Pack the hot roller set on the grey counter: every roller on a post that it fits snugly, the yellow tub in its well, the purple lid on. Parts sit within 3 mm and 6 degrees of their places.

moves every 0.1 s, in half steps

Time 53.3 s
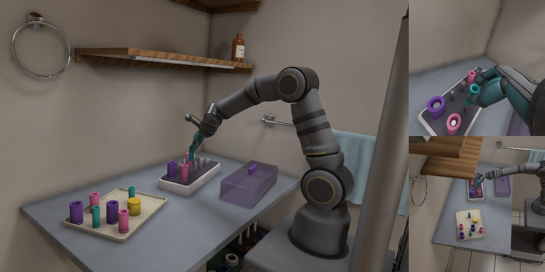C514 R492578510453588511523500597016t513525604i518553605m503553605e559507426

hold
hold
R499514503502500495500
R497528504501500490500
R497542504
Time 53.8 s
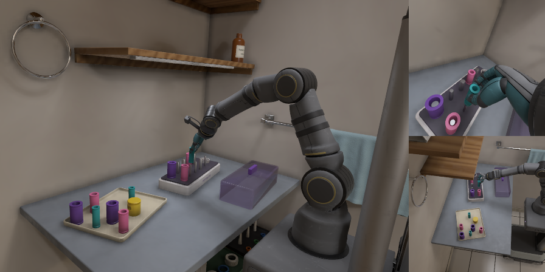C514 R492580511456589511523499597016t513525604i518553605m503553605e558507427

R496548502
R500554500
R500558500
R501556502
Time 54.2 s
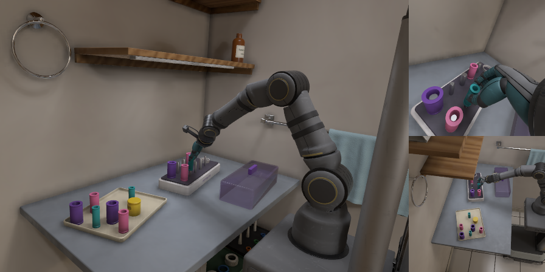C514 R492589511457590511522498597016t513525604i518553605m503553605e554509428

R501546502t500506499i500495498e477514508
R501534502t500502500i500499500m500499500e485510506
R501522502t500501500i500501500m500501500e491506505
Rt500500499i500502500m500502500
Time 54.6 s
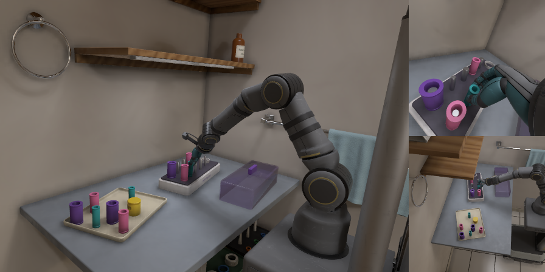C514 R492594511457590511523498597018t513523604i518553605m503553605e551511429

Rt500499499i500503500m500503500
Rt500498500i500503500m500504500
Rt500497500i500504500m500504500
Rt500497500m500503500
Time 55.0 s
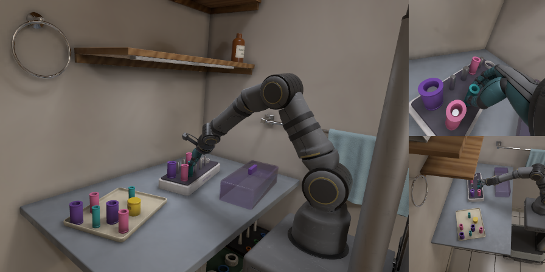C514 R492595511457590511523498597025t513520604i518557605m503557605e551511429

Rt500498500i500503500m500503500
R500488500
R497468499i500502500
R482446485500498500500t500495500i500506500m500506500
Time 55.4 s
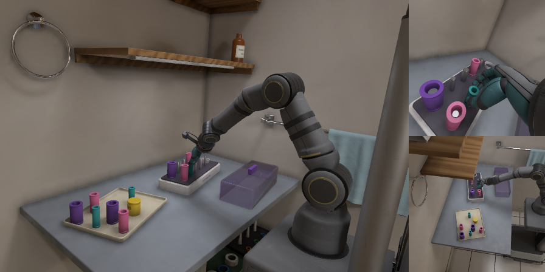C514 R492592511457589512523498597029t513519604i518560605m503560605e552511429

R458436464501496502500t500494500i500506500
R428438439501490502500
R407448421500488504500
R394460410500486504500
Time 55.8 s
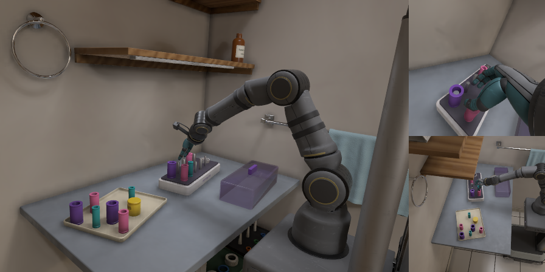C514 R481583501455589510518498598040t512513604i518565605m503565605e554509426

R389474406500486504500
R386484403499484503500
R385492401498484505500
R385496401498484505500
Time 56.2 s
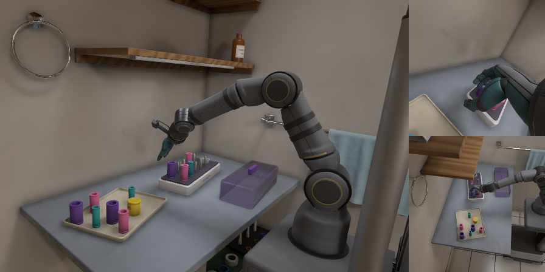C514 R462580486453588506510499600040t512513604i518565605m503565605e549510422

R385502401498484505500
R386508403500484504500
R386514403500484504500e443542492
R386520405498486505500
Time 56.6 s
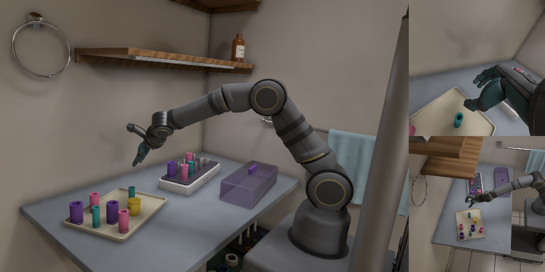C514 R444581470451587502501499600040t512513604i518565605m503565605e541515420

R389526406498486505500
R395532412498486505500
R403538418500486504500
R419544430499488503500
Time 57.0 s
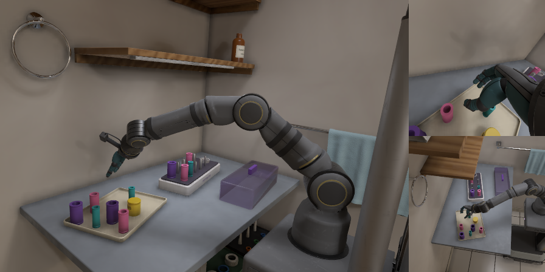C514 R427587455449586497494499600040t512513604i518565605m503565605e531525418

R435548444499490503500
R454550461
R470546475499496503500
R484536488
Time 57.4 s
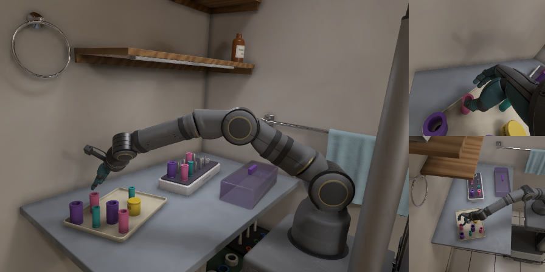C514 R419594449448585495490500600040t512513604i518565605m503565605e524534416

R493522495
hold
hold
hold
hold
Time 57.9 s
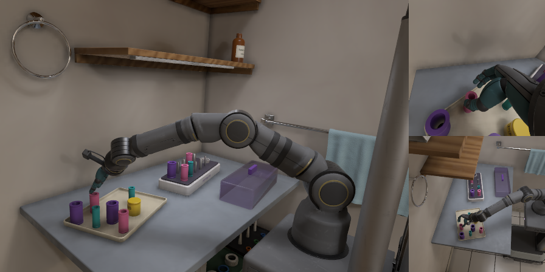C514 R419596448448585495490500600040t512513604i518565605m503565605e523536416

R503510501
R501522502t500503500i500497500m500498500
R501534502t500505500i500495500m500496500
R501536502m500496500
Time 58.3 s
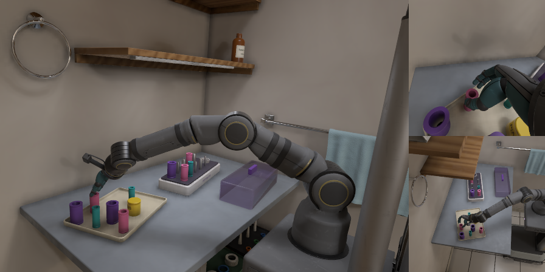C514 R419600448448585495490500600034t513516604i518562605m503563605e522537415

R501534502t500504500i500495500m500496500
R503530501t500503500i500495500m500496500
R500520500i500495500m500496500
Rt500503500i500495500m500496500
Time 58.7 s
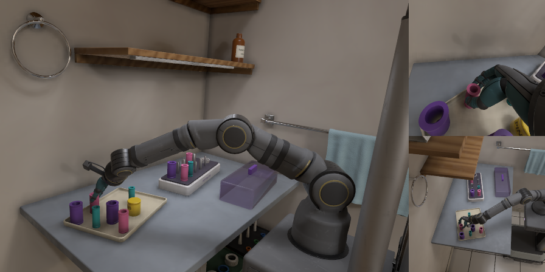C514 R419605448448585495490500600026t513519604i518557605m503558605e521539415

R501504502t500499501i499500500m500496501
Ri500501500m500496501
Rt500499500m500495500
Rt500503500i500498500m500499500
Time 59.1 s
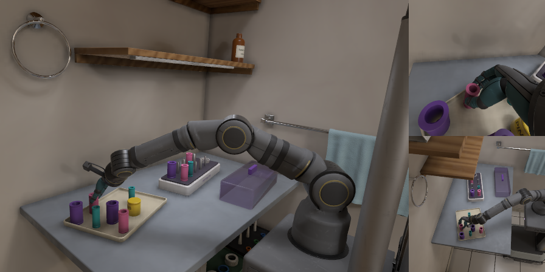C514 R419605448448585495490500600026t513517605i518557606m503554606e521539415

R501488502t500508499i500495499m500499499
R501466502
R510438510500502500500
R528414526500506500500t501507498i500496499m501497499
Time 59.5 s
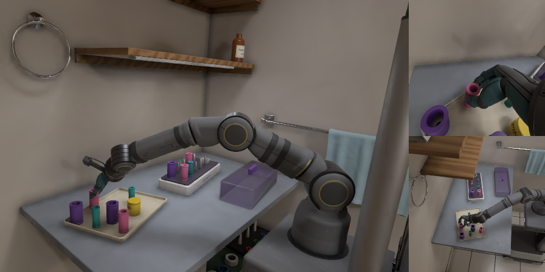C514 R419600449448585495491500600024t512519605i518556605m503555605e522537415

R549404548500510500500t501508498i499495499
R571408571500516500500
R586420587500520500500m500497499
R597434595500522500500
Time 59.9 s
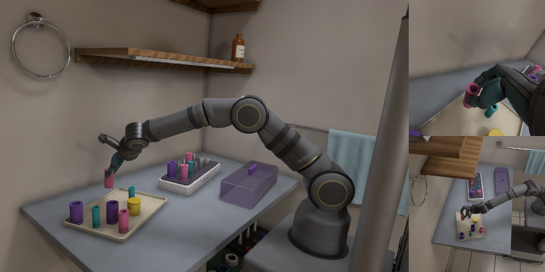C514 R430586459447585500499500600023t513520604i517556605m504555605e529526417

R603446601500524500500t501509498i500494498e561438524
R607454604500526500500t501510498m500496499
R606462606500526500500i500493498
R606466606500526500500
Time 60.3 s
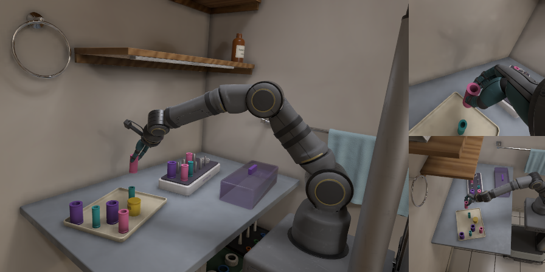C514 R446578476448585507513500599023t513520604i518555605m503554606e539517421

R608472605499526498500t501511497m500496498
R608474605499526498500
R609478607499526498500
R607482608500526500500
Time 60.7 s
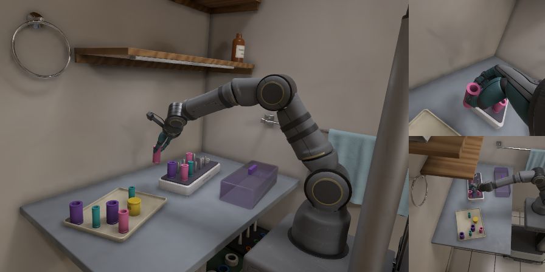C514 R463574493449585514526500596023t513520604i518555605m503554605e546512423

R610484609500526500500
R609488607500526500500
R609492607500526500500
R606496606500526500500
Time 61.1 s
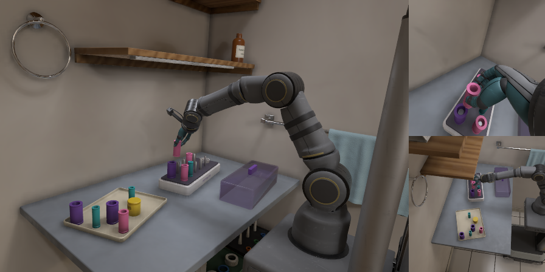C514 R480573510452585521540500592023t513520604i518555605m503554605e551510426

R602498604502524499500
R596504596502524499500
R585510586502520499500
R572516573500518500500
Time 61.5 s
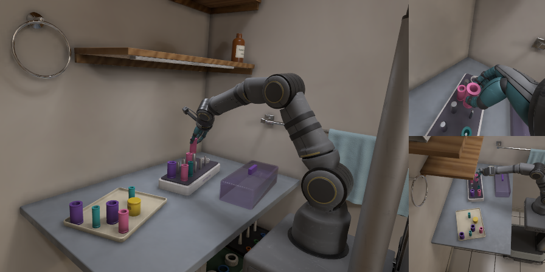C514 R495574526455585527551500586023t513520604i518555605m503554605e553511431

R557520558500514500500
R541526541500510500500
R525524525
R514516513
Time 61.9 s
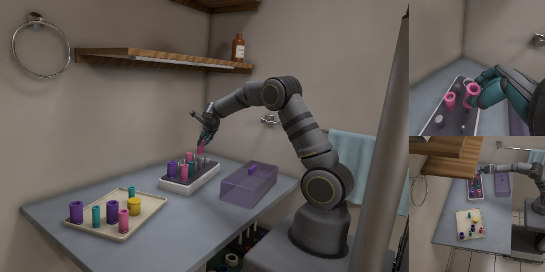C514 R502577532456585529555500583023t513520604i518555605m503554605e552513434

hold
hold
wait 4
R497500499
hold
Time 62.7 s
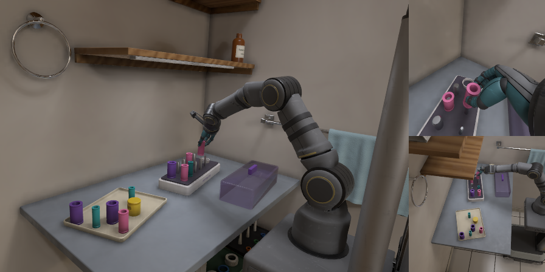C514 R502578533456585530556500583023t513520604i518555605m503554605e552513435

hold
hold
hold
R504514503498500496500
R505528504498500492500e496510514
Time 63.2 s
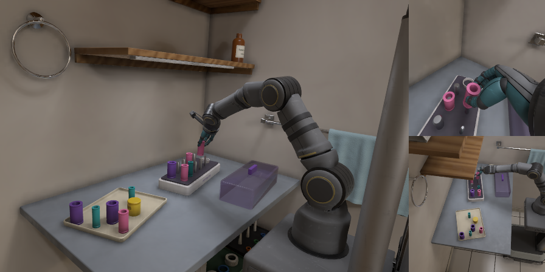C514 R502578532457585529556500583023t513520604i518555605m503554605e552514435

R505542504
R502548504
R500554500
R500558500
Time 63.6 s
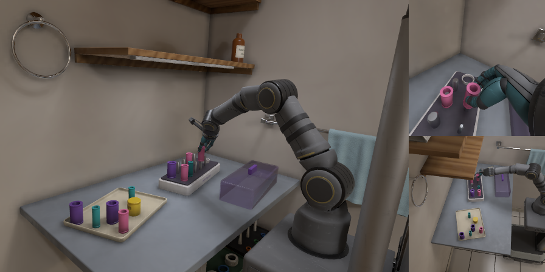C514 R502585533459587529556498583023t513520604i518556605m503554605e550516437

R500556500
R501546502t500508499i500495499m500498499
R501534502t500503500i500498500m500499500
R501520502t500499500i500501500m500501500
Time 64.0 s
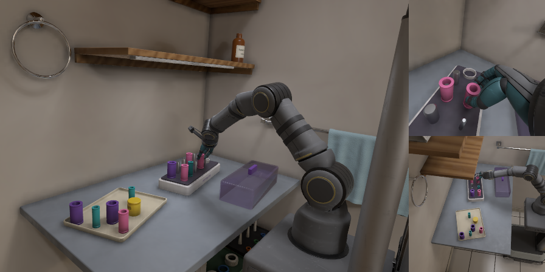C514 R502593533459587529555498583024t513519604i518555605m503554605e547518438

Ri500502500m500502500
Rt500499500i500502500m500502500
Rt500498500i500503500m500503500
Rt500496500i500506500m500506500
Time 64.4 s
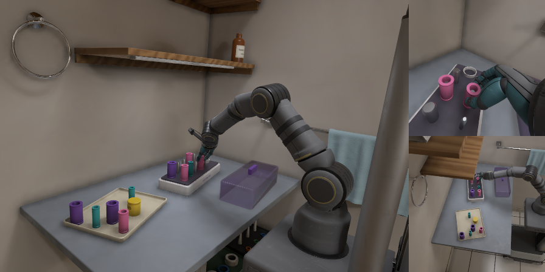C514 R502595533459587529556498583028t513517604i518558605m503557605e546519438

Rt500496500m500507500
Rt500498500
R500500500t500501500
R500488500t500501500
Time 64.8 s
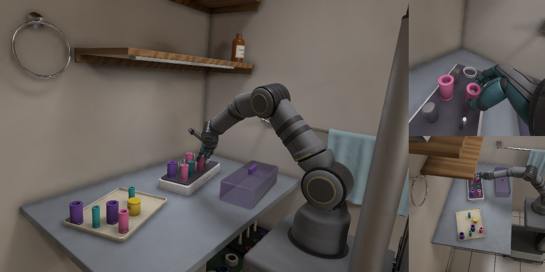C514 R502595533459587529556498583037t513514604i518563605m503563605e546519438

R499468498
R492444481500496500500t500498500i500503500m500502500
R477430453500492500500
R461432421500484500500i500502500
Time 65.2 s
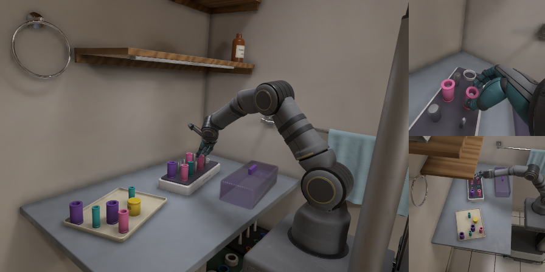C514 R501588531459587528554498584039t513514604i518565605m503565605e549516436

R449446394499480498500
R440464378497476499500
R436478371497474499500
R435488369498474501500
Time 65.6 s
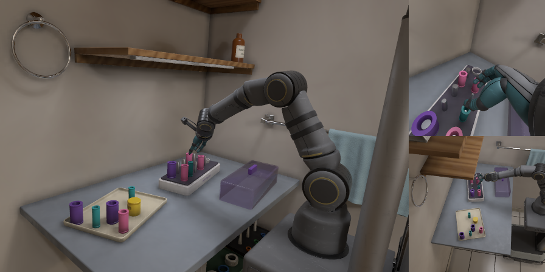C514 R493581513456587523544499590040t513513604i518566605m503565605e553509426

R434496367498474501500
R434502367500474500500
R434508367499472498500
R434512367499472498500
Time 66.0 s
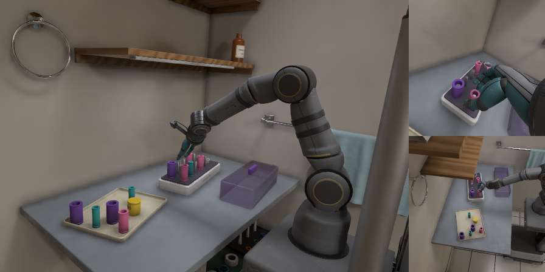C514 R482581491453587516530499595040t513513604i518566605m503565605e556506418

R434514367497472499500
R434516367498474501500
R434518367498474501500
R435522369498474501500
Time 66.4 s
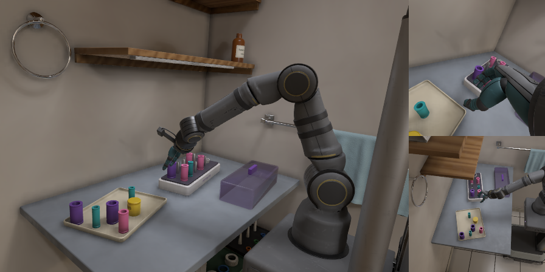C514 R471583469452587509516499599040t513513604i518566605m503565605e556505414

R435524369498474501500
R436526371498474501500
R436528371500474500500e469514485
R440532378499474498500
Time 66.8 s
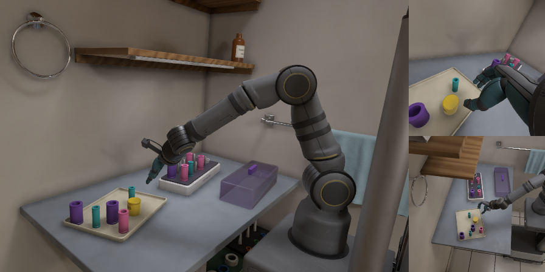C514 R461587448451587501502499600040t513513604i518566605m503565605e552507410

R443532387499476498500
R451530402498480501500
R458530416498482501500
R468528433498486501500
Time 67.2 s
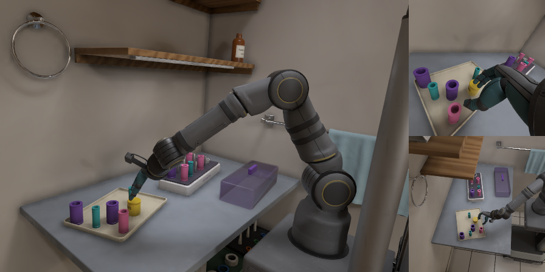C514 R453592431451587495490500600040t513513604i518566605m503565605e546510408

R476526452
R484522470500494500500
R491514484500496500500
hold
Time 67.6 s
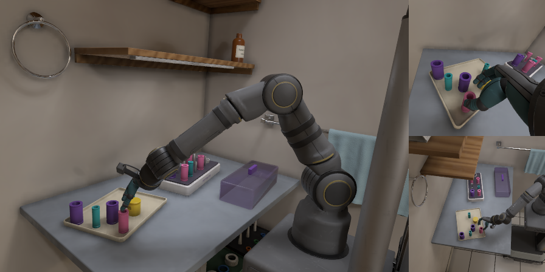C514 R449596424452587493485500599040t513513604i518566605m503565605e543512406

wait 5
R502498504
hold
hold
R502512504
